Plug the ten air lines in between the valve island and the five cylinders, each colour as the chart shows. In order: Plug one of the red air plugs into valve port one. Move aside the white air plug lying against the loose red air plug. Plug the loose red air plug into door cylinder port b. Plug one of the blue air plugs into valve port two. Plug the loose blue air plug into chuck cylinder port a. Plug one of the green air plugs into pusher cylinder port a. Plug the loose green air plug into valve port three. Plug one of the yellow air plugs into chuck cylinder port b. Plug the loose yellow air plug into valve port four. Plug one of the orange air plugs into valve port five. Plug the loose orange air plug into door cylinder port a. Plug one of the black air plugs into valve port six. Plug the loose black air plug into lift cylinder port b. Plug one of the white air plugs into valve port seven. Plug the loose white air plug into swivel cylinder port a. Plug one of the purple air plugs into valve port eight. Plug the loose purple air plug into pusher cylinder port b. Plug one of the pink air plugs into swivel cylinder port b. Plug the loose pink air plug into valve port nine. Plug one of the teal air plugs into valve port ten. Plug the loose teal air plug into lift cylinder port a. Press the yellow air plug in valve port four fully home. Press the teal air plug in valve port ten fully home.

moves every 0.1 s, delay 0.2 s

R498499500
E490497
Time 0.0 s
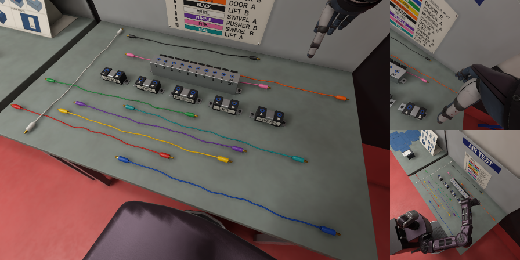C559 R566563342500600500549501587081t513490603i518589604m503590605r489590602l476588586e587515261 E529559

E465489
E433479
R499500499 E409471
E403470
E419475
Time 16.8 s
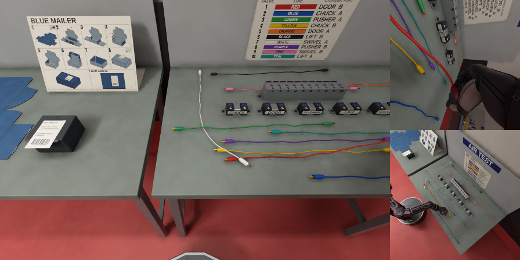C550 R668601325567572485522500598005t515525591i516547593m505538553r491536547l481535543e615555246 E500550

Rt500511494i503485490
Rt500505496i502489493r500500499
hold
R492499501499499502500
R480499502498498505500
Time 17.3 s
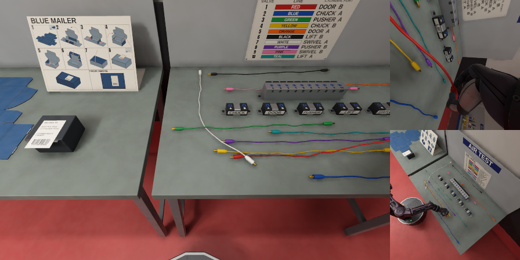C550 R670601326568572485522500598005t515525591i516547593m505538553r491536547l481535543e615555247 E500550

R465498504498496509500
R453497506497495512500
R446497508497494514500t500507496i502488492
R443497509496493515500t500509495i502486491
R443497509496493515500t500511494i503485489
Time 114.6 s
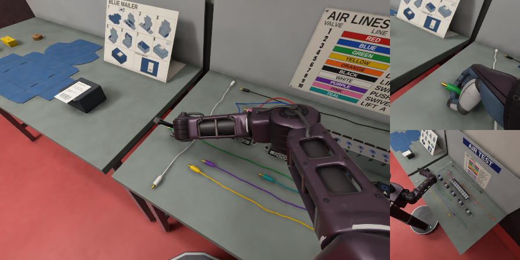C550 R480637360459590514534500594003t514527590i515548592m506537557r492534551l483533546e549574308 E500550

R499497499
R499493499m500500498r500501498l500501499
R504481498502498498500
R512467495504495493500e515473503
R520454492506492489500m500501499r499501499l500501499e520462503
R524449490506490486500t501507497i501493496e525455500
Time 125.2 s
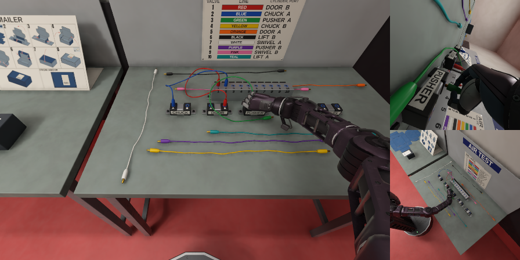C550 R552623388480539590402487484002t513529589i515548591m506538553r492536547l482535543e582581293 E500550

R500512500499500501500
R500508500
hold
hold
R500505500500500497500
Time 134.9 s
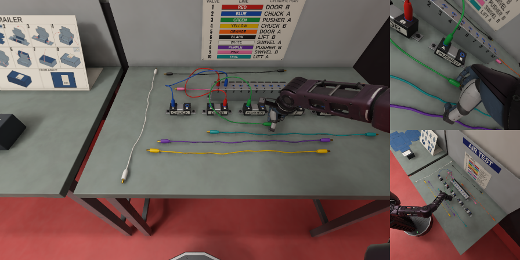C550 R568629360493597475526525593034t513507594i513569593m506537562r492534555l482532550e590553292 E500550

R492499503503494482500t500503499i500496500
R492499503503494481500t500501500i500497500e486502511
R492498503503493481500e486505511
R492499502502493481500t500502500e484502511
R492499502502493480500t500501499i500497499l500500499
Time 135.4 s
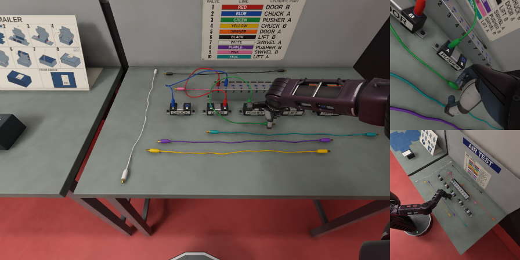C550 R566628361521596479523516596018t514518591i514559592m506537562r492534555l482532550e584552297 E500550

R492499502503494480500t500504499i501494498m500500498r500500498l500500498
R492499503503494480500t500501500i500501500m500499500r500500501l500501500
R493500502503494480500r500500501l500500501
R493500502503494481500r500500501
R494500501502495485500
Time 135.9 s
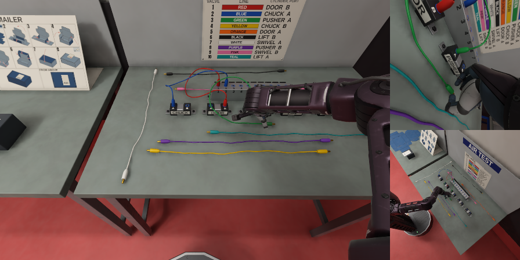C550 R564628363550585487516506598013t514521590i515555591m506537561r492534555l482533549e576552302 E500550

R496499501501497490500
R498499500501498495500
hold
R499500499500500499500
hold
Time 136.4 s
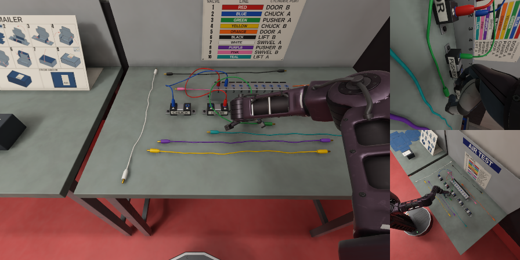C550 R562628365569572494509499600015t514520590i514559592m506536562r492534556l482533550e569554305 E500550

hold
hold
hold
R499499499500496500500t500502500i500498500l501500499e501495499
R499499500500492500500t501505499i501495499m500500498r500500498l501501498
R500499501500488500500t500502500i500498500m500501500r500500499l501500500
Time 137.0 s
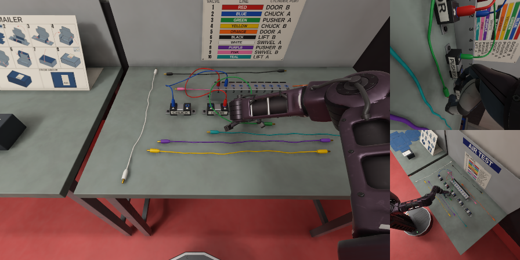C550 R562628365569572494509500600015t514520590i514559592m506536562r492534556l482533550e569554305 E500550

R500500501500486500500t500499500i500501500r500500501l500500501e516501493
R500500500500488500500r500500501l500500501
R500500500500492500500e514504493
R499499500500496500500
hold
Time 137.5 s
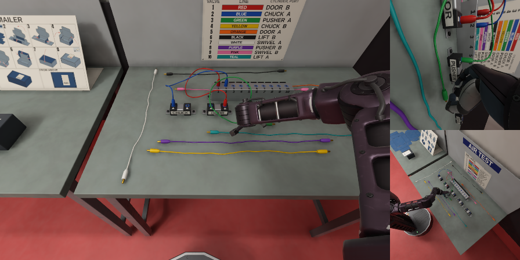C550 R563628366569572506491500600013t514522590i514557591m506537562r492534556l482533550e573553303 E500550

hold
hold
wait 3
R504503500
R509507501e506508496
R514512501500499500500e512516493
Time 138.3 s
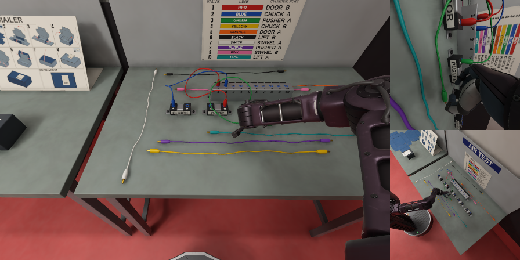C550 R563629366569572508488500599014t514521590i514558591m506537562r492534556l482533550e575554302 E500550

R515514501e513520492
R513514500e510519493
R508511500
R504507500
R501504500
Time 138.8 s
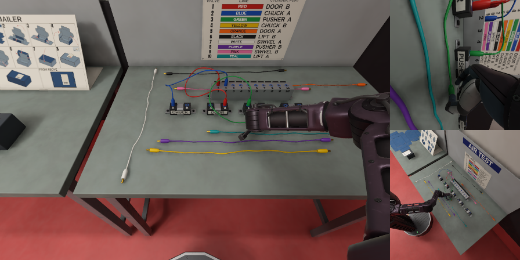C550 R570635367569572509487500599014t514521590i514558591m506537562r492534556l482533550e579562299 E500550

R500502499
hold
hold
Rt501505500i501495500
hold
hold
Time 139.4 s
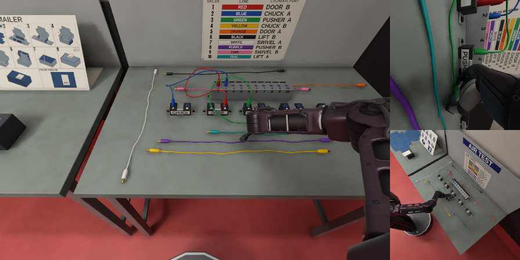C550 R570636367569572509487500599014t514521590i514558591m506537562r492534556l482533550e580563299 E500550

Ri500496500
Ri500496500
Rt500501500i500496500
Rt500502500i500496500
Rt500499500i500500501
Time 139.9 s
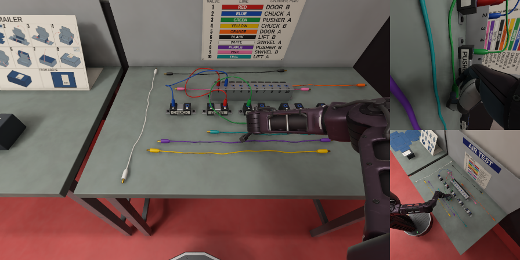C550 R570636367569572509487500599006t514526590i515551591m506537562r492534556l482533550e580563299 E500550

Rt501505498i501495498m500499499r500500499l500500499
Rt501512494i502489493m500500497r500500497l500500498
Rt502516491i503485490
Ri503486491m500500497l501500498
Rt502517491i503484491m500500497r500500498l501500498
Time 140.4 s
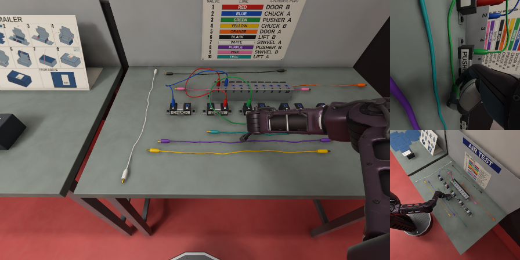C550 R570636367569572509487500599004t514527590i515550591m506537561r492534554l482533549e580563299 E500550

Rr500500498
Rm500500497r500500498l500500498
hold
R499498499m500500498r500500498l500500498
R499493499m500500498r500500498
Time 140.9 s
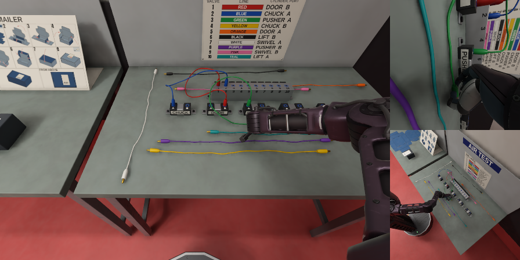C550 R570636367569572509487500599003t514528590i516550591m506537556r492533551l482533546e580562299 E500550

R499479500499499503500
R498460501496497508500t503512494i502488493m500501498r500501498l500501499
R499444502493496513500t502507497i501493496l500501499
R498437503491495516500t502508496i502492495e521461483
R498436504491494517500t501510495i502491495r499501499l500501499e517463483
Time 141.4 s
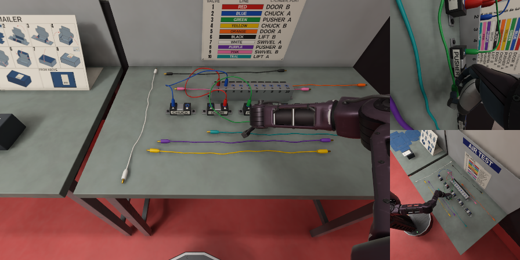C550 R570626367564577508485503599004t515528590i515549592m506538553r492534548l482534544e586554296 E500550

R497436504491494518500t501512494i502489494e512467485
R494440502490494518500t501513493i502488492
R488446498490494518500t502515492i501486491r500501500
R479458491490494518500t503516491i500485489
R467473482490494518500i502485490r500501500
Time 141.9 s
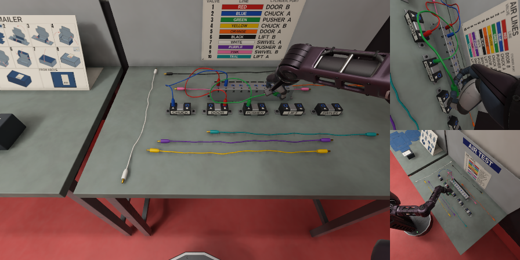C550 R568596369538592499473512595003t514528590i518549591m506538553r491535547l482535543e591539289 E500550

R462486478491494517500
R463495478492495514500
R473499483494497510500
R486500491
Rt503514492i503487491
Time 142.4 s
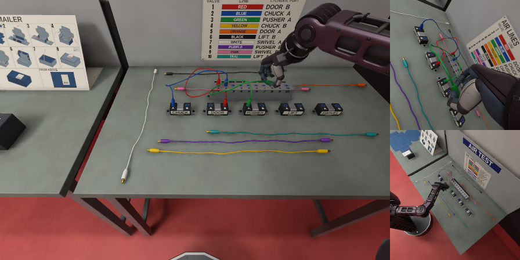C550 R552587360512598488460516590003t514528590i515549591m506538553r491536547l482535543e592538288 E500550

Rt502509496i502491495r500501499
Rt501506497i501493496
hold
Rt501507497
B505497500
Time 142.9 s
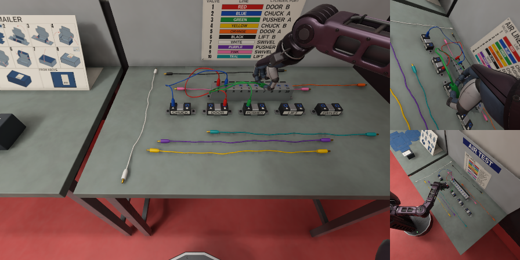C550 R550587359510599486459517590003t515528590i515549591m506538553r492536547l482535543e592538288 E500550

B513492500
B522487500
B531482500
R500502502 B540477499
B547473499
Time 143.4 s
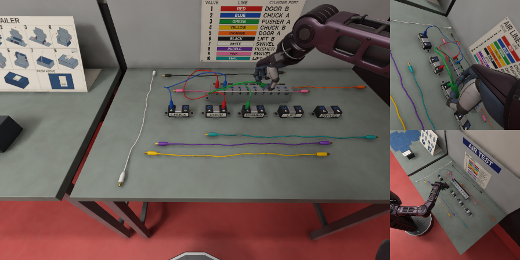C550 R550586359510599486459517590004t515527590i515549591m506538553r492537547l482535543e594539291 E500550

B553469499
B556467500
B558466500
B560466500
B561465499
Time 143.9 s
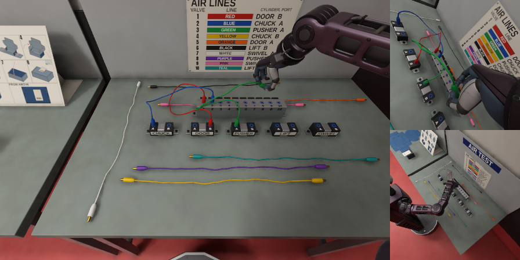C550 R550587359510599486459517590004t515527590i515549591m506538553r492537547l482535543e594539291 E500550

B557466499
B554468499
B548472500
B542476500
B535479500
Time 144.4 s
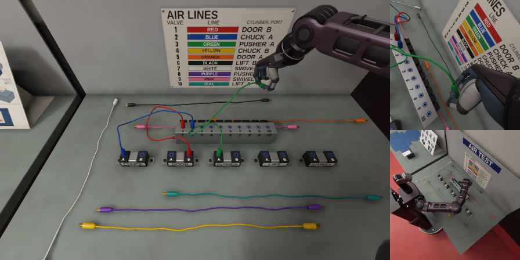C550 R549587359510599486459517590004t515527590i515549591m506538553r492537547l482535543e593538290 E500550

B527484499
B518490500
B509495500
hold
hold
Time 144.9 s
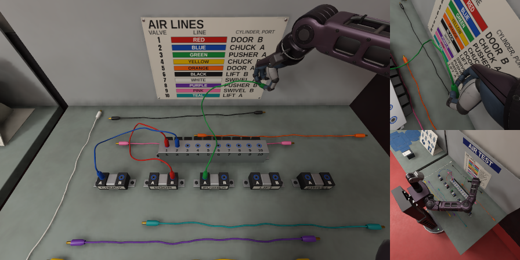C550 R549587358510599486459517590004t515527590i515549591m506538553r492537547l482535543e591538287 E500550

hold
hold
hold
hold
hold
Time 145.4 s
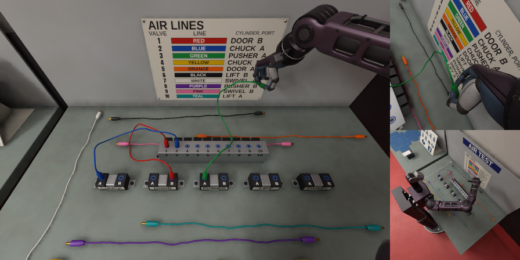C550 R550587359510599486459517590004t515527590i515549591m506538553r492537547l482535543e592538288 E500550

hold
hold
R488499492498499504500
R475499485495497508500
R461499478493495513500t499507497
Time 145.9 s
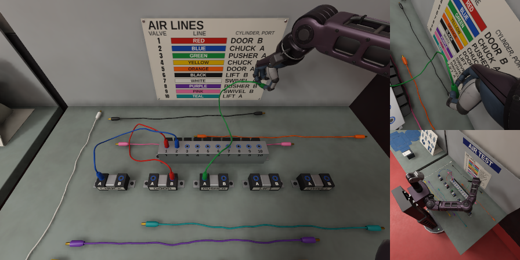C550 R549587359510599486459517590004t515527590i515549591m506538553r492537547l482535543e592539288 E500550

R453500473491494516500
R449500471491494518500t500508496
R449500471490494518500t501510495i502491495e497506504
R448500470490494518500t501512494i502489493
R448500471490494518500t502513493i503488492
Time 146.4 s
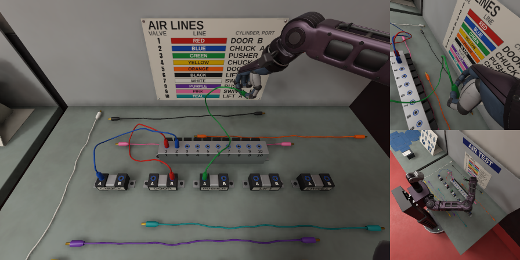C550 R529587347488596473447517583004t514528590i515549591m506538553r492537547l482535543e591542290 E500550

R448502471490494519500t502514492i501486491
R451504473490494519500t503515492i500485490
R455511476490493519500
R462519482490494518500t503516492
R473530489491494517500e489539508
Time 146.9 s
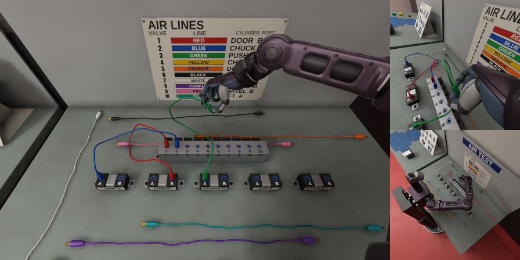C550 R503587333464582455434512575003t514528589i516549591m506538553r492537547l482535543e587550295 E500550

R482538496491495516500e490544504
R490542501492496515500
R493542503493496513500t503511495i501489493
R496533503495497510500t502506497i500493496
R497523502497498506500t503508497i500492495
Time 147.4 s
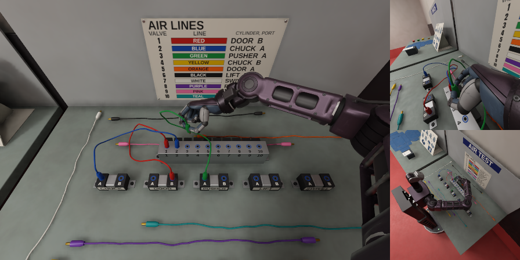C550 R493603329449562440426503567003t514528589i517549591m506538553r492537547l482535543e581572297 E500550

R498511500499499503500t503510496i499490494
Rt502507497i500493496
R499500499
hold
Rt501507497
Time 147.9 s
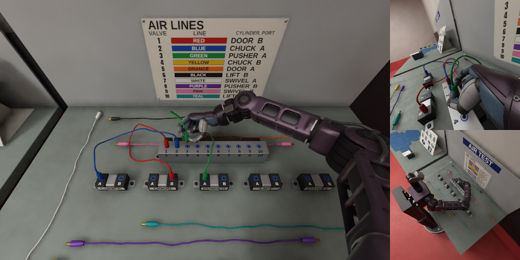C550 R492611330446555436424500564003t515528590i516549591m506538553r492537547l482535543e579578296 E500550

hold
hold
hold
hold
R500501497502500503500
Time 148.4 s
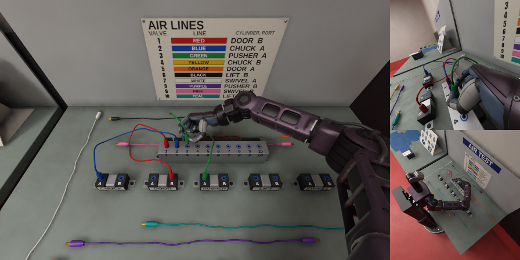C550 R492611330446555436424500564004t515528590i515549591m506538553r492537547l482535543e579578296 E500550

R500503496504500506500
R500504496504500505500
R499505497502500503500
R499506498
R499507499
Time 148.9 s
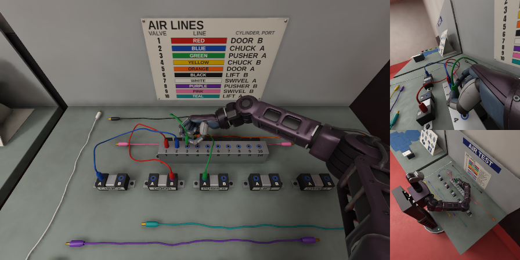C550 R492613329443555439424493564004t515528590i515549591m506538553r492537547l482535543e580582294 E500550

R499505500
R499505499
Rt500508497
Rt500510496i502491495
Rt500511495i502489494
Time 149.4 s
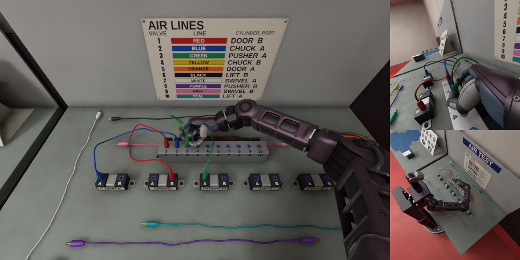C550 R492615329443554439424492564003t516528590i515549591m506538553r492537547l482535543e579583294 E500550

Rt500513494i502488493
Rt501514493i503486492
Rt501516491i503485490
hold
hold
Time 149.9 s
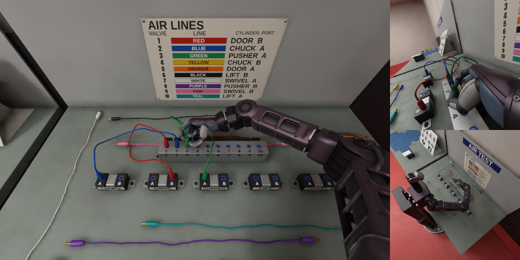C550 R492615329443554439424492564003t516528590i515549591m506538553r492537547l482535543e579583294 E500550

hold
hold
R501502499503500503500
R502504499505500505500t501519488i504482487
R502507500505500505500t501520487i504481486
R501510501503500503500
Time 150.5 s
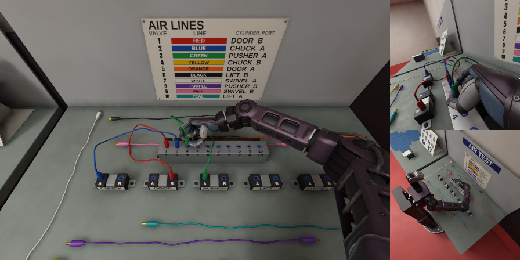C550 R492615329441554440424489564003t516528590i515549591m506538553r492537547l482535543e580585293 E500550

R500512501t501520488
R500513501501500501500e498505498
R501513501
R501512501
hold
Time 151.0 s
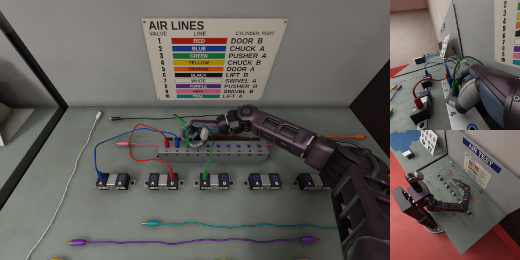C550 R492618330438554442425482563000t520531588i516549591m506538553r492537547l482535543e579588293 E500550

hold
hold
R501506501499501498500
R501503501498501497500
R500499500497501497500
R500496500496500497500
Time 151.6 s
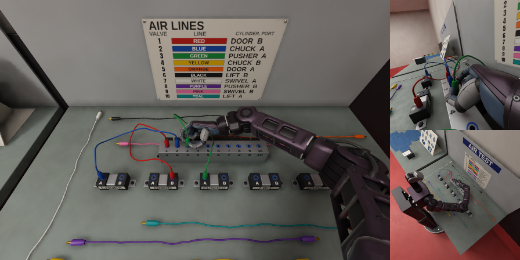C550 R492618330439554443425482563000t520531587i516549591m506538553r492537547l482535543e579587293 E500550

hold
hold
hold
Rt500509495i502488493
Rt501500500i500499500
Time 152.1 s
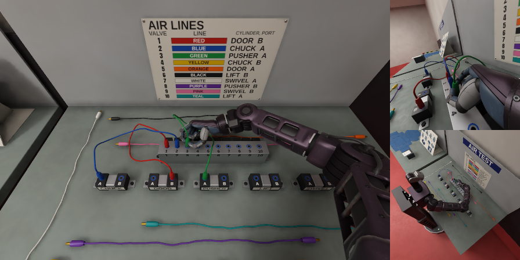C550 R492617329440554441424487564000t518531588i516550592m506538553r492537547l482535543e579586293 E500550

Rt500498500i500502500
Rt500496500i500504499
Rt498493501i499507499m500499502r500499501l500500501
Rt497491501i499507499m500500505r500497503l501498502
Rt497495501i499504500m500500505r500499504l500498504
Ri500501500m500500505r500498504l500499503
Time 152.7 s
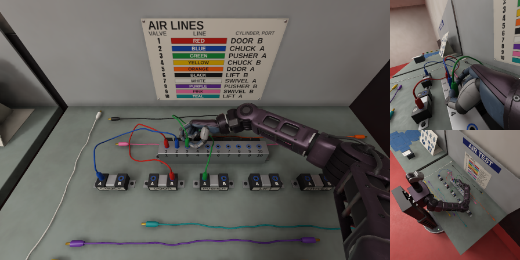C550 R492617329440554441424487564008t518526589i515555592m506538553r492536547l482535543e579586293 E500550

R499498499500500498500t498500500i500499500m500500504r500499505
R498497500500500494500m500499504l500501503
R498495501501500490500r500501503
R498494502501501487500r500500501l500500501
R498494502501501486500t500500501r500500501l500500501
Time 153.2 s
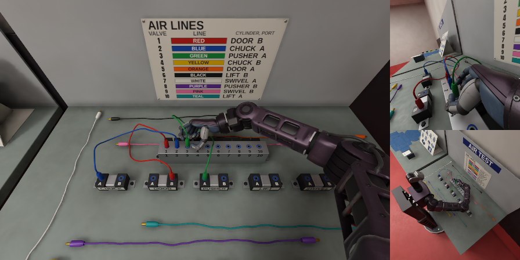C550 R492616330443557440424491564014t514521590i514558591m506537561r492533554l482534548e579582294 E500550

R499495502501501489500l501499501
R499497501501500493500
hold
R499499499
hold
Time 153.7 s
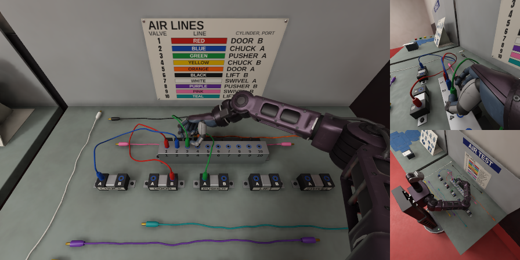C550 R492615331453567442424503565014t514521591i514558591m506536562r492534555l482533550e579575297 E500550

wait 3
Rt500505499i500495500
R499499499
Rt500504500i500495500
Ri501495500
Ri501495500
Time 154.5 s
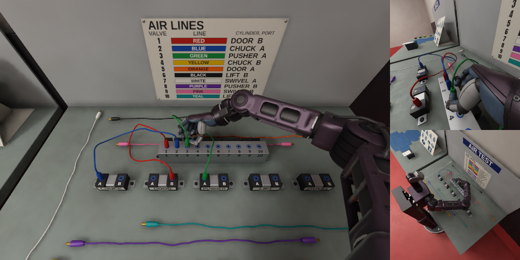C550 R492614331453567442424503565007t514525590i515553592m506536562r492533555l482533550e579574297 E500550

Rt500497500i501495500
Ri500495500
Ri500495500
Rt501500500i500499500
Rt501509496i501493495m500500499r500500499
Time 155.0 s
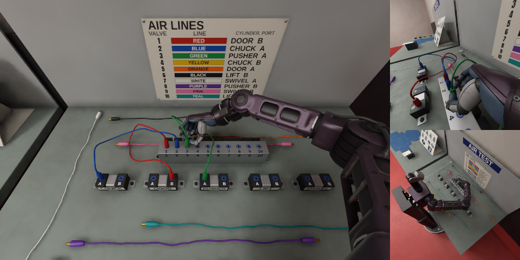C550 R492614331453567442424503565006t514523591i516546592m506536562r492533555l482533550e579574297 E500550

Rt502518491i503486489m500500497r500500498l500500498
Rt503523487i505481484r500500497
Ri505480483m500500497l501500498
R499500498t501519489i504481486m500500497r500500498l501500498
Rt500515492i503485490r500500498
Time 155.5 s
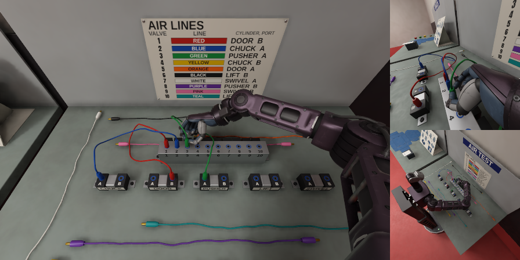C550 R492614331453567442424503565004t515525591i516546592m506537559r492533553l482533548e579574297 E500550

Rt500511494i502488492m500500497r500500498l500500498
Rt501513492i503486490r500500498l500500498
Rt501516491i503484489m500500498r500500498
Rt500511494i502488492m500500498r500500498l500500498
Rt501513493i503486491r500501498l500501499
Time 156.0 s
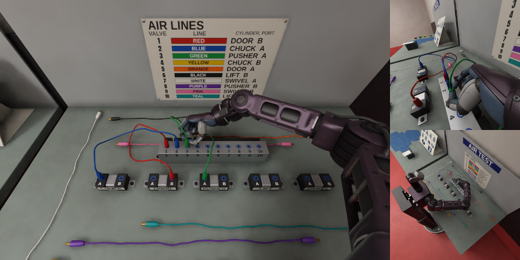C550 R492614331453567442424503565004t515525591i516546592m506537555r492533550l482533545e579574297 E500550

R499502498t501517490i504483487m500501499l500501499
R499504498t502519489i505481486m500501499
R500508499t502521487i505480484r499501499l500501499
R500511499501500501500t502523485i505478482e500504499
R500513498502500502500r500501499
